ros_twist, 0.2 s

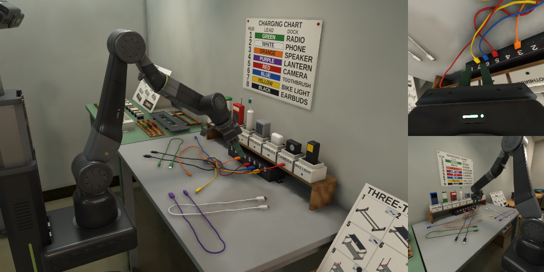R 602 -95 106, 44 -21 -87, 43 90 0, 22. Base. Camera -68 -1038 610, 44 82 -36, 88 -47 1

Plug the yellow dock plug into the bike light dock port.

twist: {linear: {x: -0.113, y: -0.019, z: 0.028}, angular: {x: 0.00, y: 0.01, z: -1.28}}
gripper: {position: 0.022}
cmd_vel: {linear: {x: 0.000, y: 0.000}, angular: {z: 0.00}}
